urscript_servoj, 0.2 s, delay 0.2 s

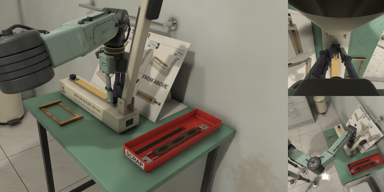R joints 81 106 -89 88 106 -91 119, 676 -322 100, 0 0 -100, -93 36 0, 23. Torso joints 530. Base. Camera 11 -690 477, 83 33 -44, 39 -92 5
servoj([1.4156, 1.8496, -1.5552, 1.5416, 1.8513, -1.5891, 2.0699])
rq_move(206)
set_torso([0.530])
set_base([0.000, 0.000, 0.0000])

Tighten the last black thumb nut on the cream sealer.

servoj([1.4100, 1.9054, -1.6172, 1.5356, 1.9088, -1.5405, 2.8345])
rq_move(180)
set_base([0.000, 0.000, -0.0002])
